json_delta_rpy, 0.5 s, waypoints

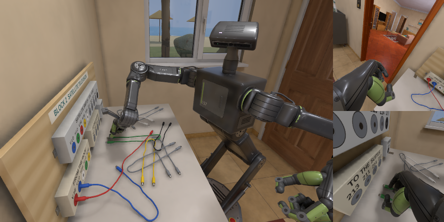R 541 -246 52, 46 -18 -87, -35 -94 1, 9, tips 18 30 106, 18 65 108, 6 43 74, -10 40 66, -21 39 60. L 345 446 259, 53 -63 -57, -76 -65 0, 11, tips 17 -29 106, 17 -65 108, 6 -44 74, -10 -40 66, -22 -39 59. Base. Camera 665 529 574, -46 -77 -45, -87 50 3

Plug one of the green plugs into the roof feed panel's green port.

{"right": {"position": {"x": 6.8, "y": 2.0, "z": -14.9}, "rotation": {"roll": 0.2, "pitch": -0.4, "yaw": -0.2}, "thumb": {"thumb_x": 0.0, "thumb_y": -0.1, "thumb_z": 0.0}, "index": {"index_x": -0.1, "index_y": 0.1, "index_z": 0.1}, "middle": {"middle_x": -0.1, "middle_y": 0.1, "middle_z": 0.6}, "ring": {"ring_x": 0.0, "ring_y": 0.1, "ring_z": -0.1}, "little": {"little_x": 0.7, "little_y": -0.2, "little_z": -0.3}}, "left": {"position": {"x": -0.1, "y": -0.3, "z": 0.1}, "thumb": {"thumb_x": 0.0, "thumb_y": 0.2, "thumb_z": 0.0}, "index": {"index_x": 0.0, "index_y": -0.5, "index_z": -1.0}, "middle": {"middle_x": 0.0, "middle_y": -0.2, "middle_z": 0.3}, "ring": {"ring_x": -0.1, "ring_y": -0.9, "ring_z": -0.3}, "little": {"little_x": 0.2, "little_y": -0.7, "little_z": -0.4}}, "base": {"forward": -0.1, "left": 0.1, "turn_left": 0.0}}
